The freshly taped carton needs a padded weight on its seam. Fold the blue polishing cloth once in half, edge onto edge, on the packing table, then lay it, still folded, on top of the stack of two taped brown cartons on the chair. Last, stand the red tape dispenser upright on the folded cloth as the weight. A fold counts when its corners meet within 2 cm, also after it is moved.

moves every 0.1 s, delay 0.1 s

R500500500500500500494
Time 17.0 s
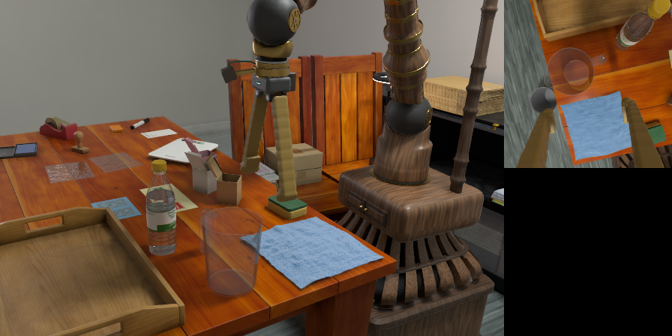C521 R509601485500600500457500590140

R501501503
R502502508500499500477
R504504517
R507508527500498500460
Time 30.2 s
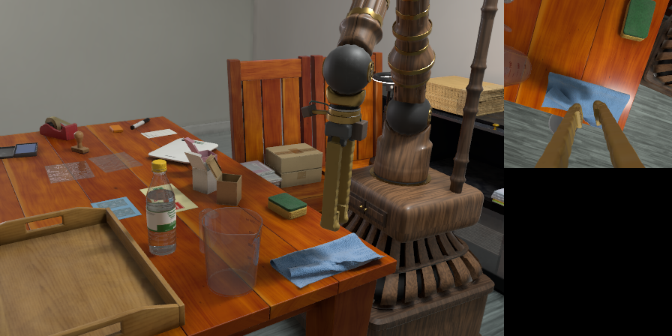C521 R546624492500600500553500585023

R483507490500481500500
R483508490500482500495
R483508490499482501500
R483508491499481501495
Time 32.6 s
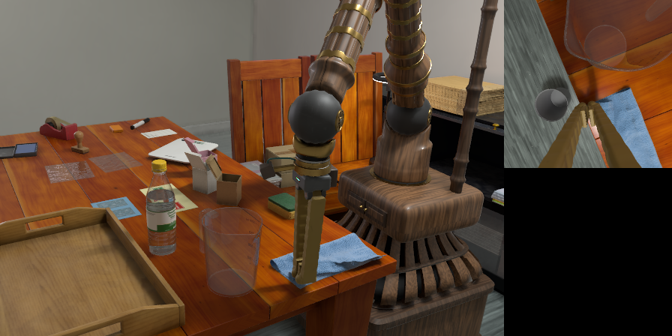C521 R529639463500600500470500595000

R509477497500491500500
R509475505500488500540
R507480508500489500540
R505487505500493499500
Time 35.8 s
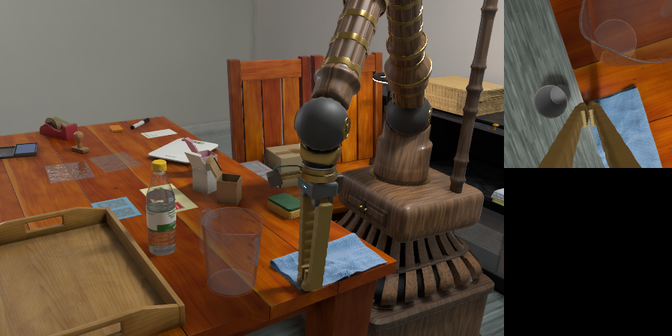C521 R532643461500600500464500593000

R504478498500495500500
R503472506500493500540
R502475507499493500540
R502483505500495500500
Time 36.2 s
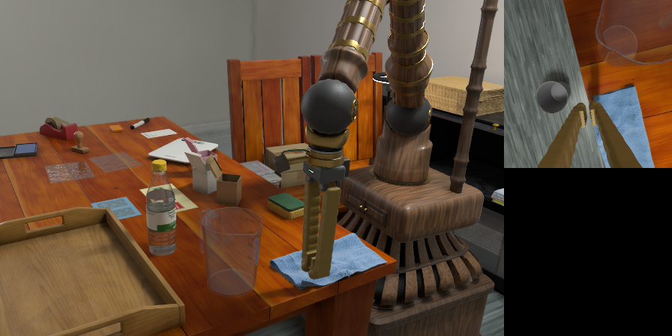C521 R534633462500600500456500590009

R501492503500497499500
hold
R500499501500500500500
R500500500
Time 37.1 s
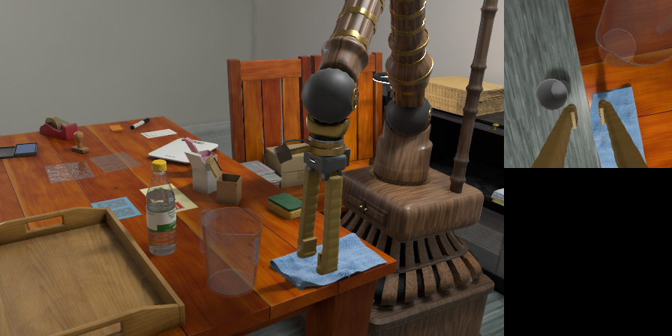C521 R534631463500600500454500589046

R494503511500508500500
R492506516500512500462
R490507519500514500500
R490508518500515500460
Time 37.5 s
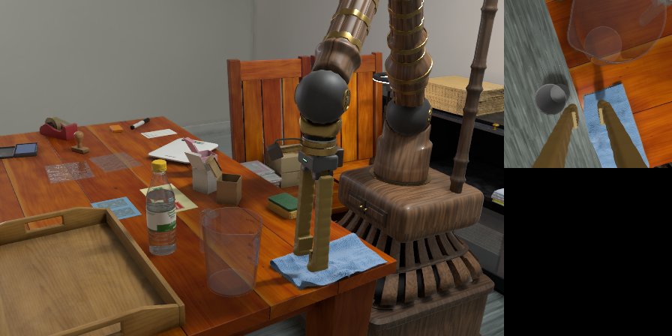C521 R531633468500600500467500594038

R493513513501511500466
R496519504501507500500
R499520496
R501516492
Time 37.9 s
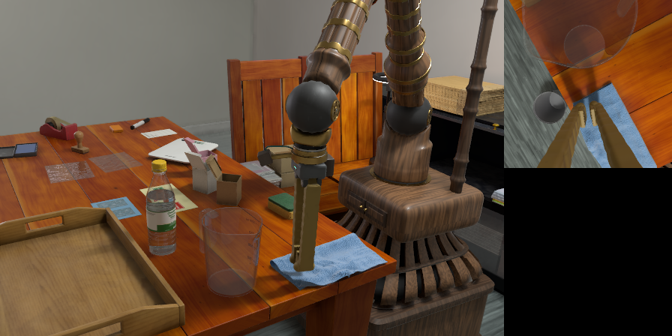C521 R528640472500600500482500598000

R502511489
R502507488
R502505488
R502506491
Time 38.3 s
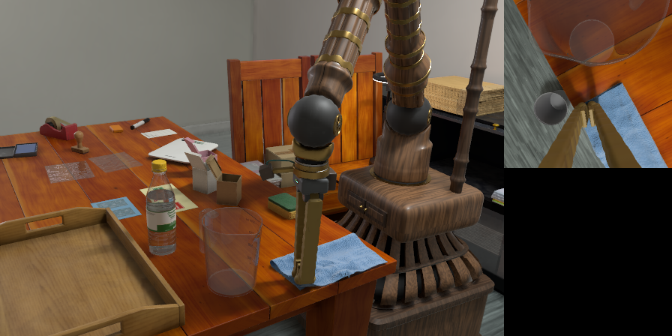C521 R529644467500600500481500598000

R502506494
R501504496
hold
hold
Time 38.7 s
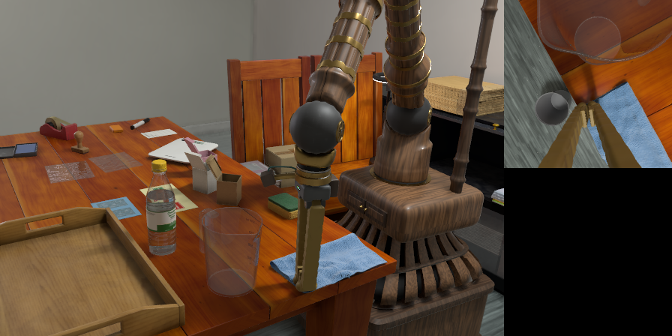C521 R530646465500600501481500598000

hold
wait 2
R500496499
R502490498
R509486497499495500500
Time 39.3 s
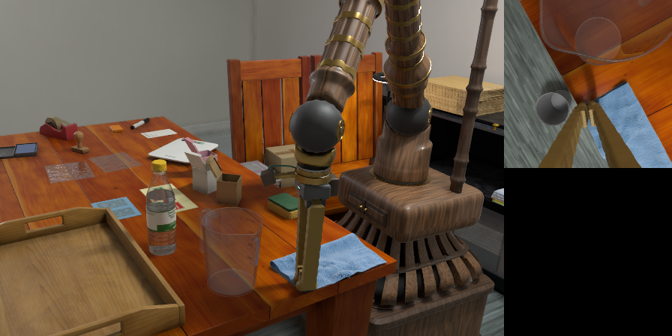C521 R530644465500600500481500598000

R516486496500490500500
R522491496500486500500
R526497496500484500500
R526499497500484500500
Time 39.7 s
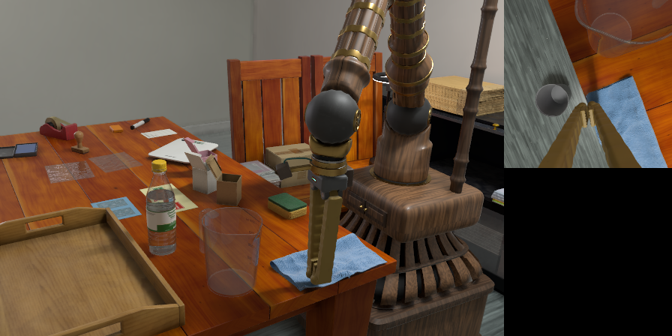C521 R539640463500600500463500593000

R522501498500487500500
R514505499500491499500
R508510499500495499500
R503513500
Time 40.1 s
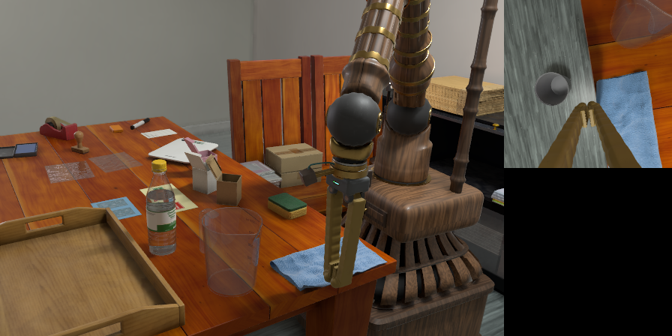C521 R546642462500600500450500587000

R500512502500499500500
R498507504
R497502506
R497500506
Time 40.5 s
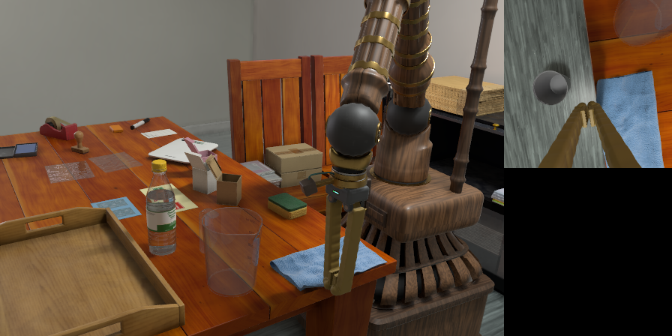C521 R545646464500600500449500586000

R497499506
R496499506
R496499507
R496500507
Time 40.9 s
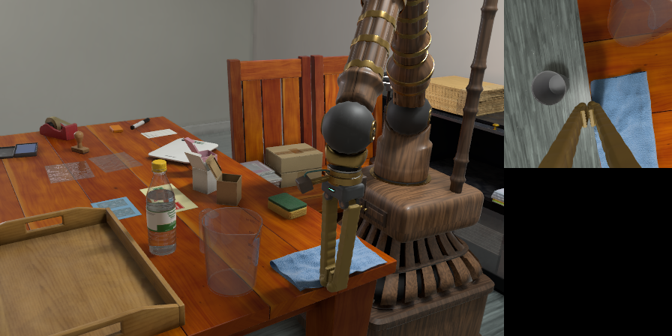C521 R544646466500600500449500586000

R496500506
R497500506
R498500505
hold
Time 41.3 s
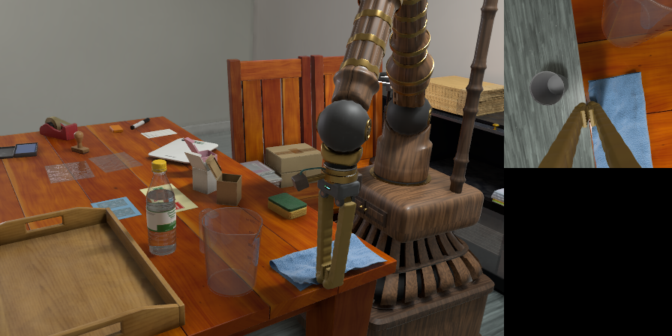C521 R542646469500600500449500586000

hold
hold
hold
R502496496
R507491492
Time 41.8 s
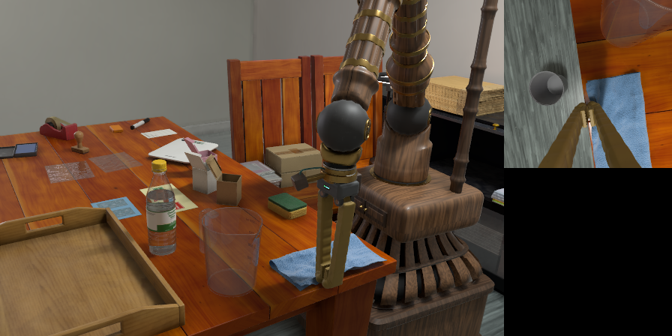C521 R543645468500600500449500586000

R517482496
R528475503500500500514
R538473512
R543477518500500499533
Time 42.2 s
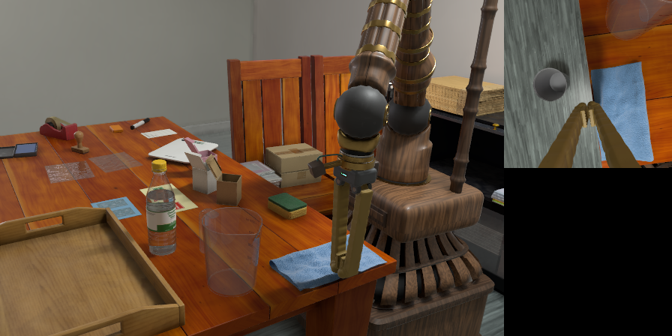C521 R552638468499600500449500586000

R542483521
R538490521500500499540
R528494516
R517496510
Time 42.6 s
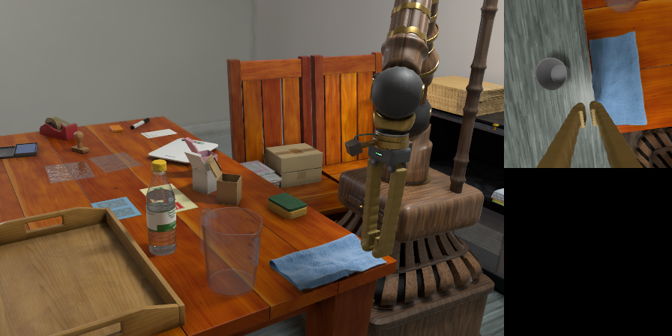C521 R570631478499600499449500586017

R508498504
hold
hold
hold
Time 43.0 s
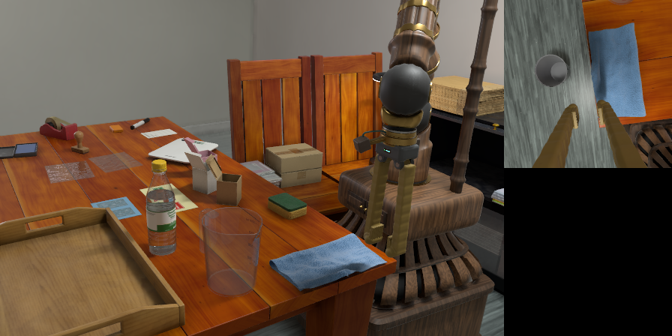C521 R572631479500600499449500586040

R496501501
R490504502501500500504
R480507503501499500500
R472511504501498501506
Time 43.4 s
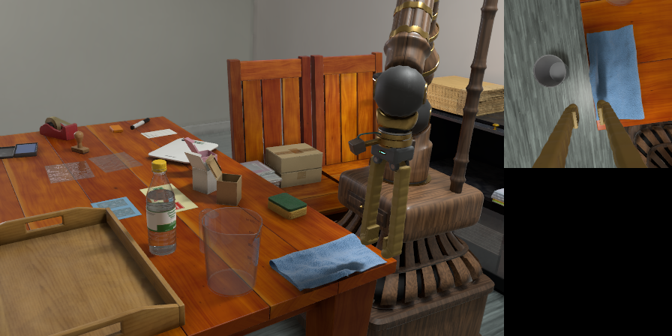C521 R567632480500600501448500586040

R473519504
R480526504
R489525503
R496519500
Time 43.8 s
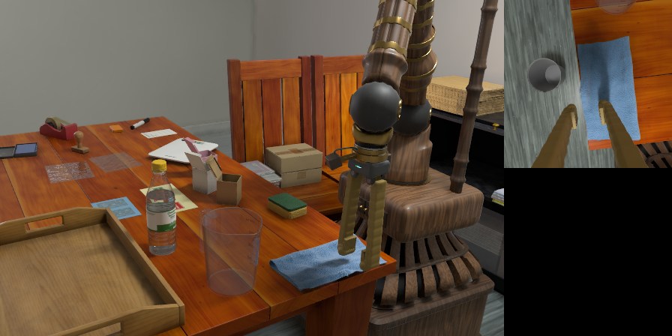C521 R559641481500600501447499585046

R500512500
R500507500500499501491
R500504500
R500501501500500500482
